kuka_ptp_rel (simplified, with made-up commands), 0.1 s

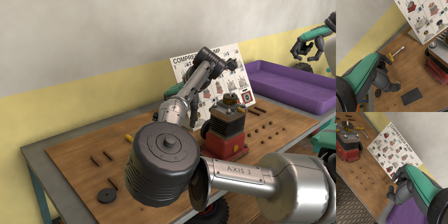R joints 119 91 -69 115 105 -88 7, 418 -342 286, 0 1 -100, 93 38 1, 6, tips 17 32 106, 18 62 108, 6 44 74, -10 40 66, -21 39 59. L joints 126 59 -95 122 77 -80 61, 501 172 192, 0 1 -100, -100 4 0, 45, tips 15 -5 124, 15 -88 125, 6 -44 74, -10 -40 66, -21 -40 59. Torso joints 198. Base. Camera -26 659 578, 69 -56 -46, -63 -78 1

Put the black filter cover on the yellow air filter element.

L: PTP_REL {A1 -1.61, A2 3.94, A3 -0.03, A4 -0.42, A5 0.48, A6 2.79, A7 -6.17}
L: GRIP(45.3)
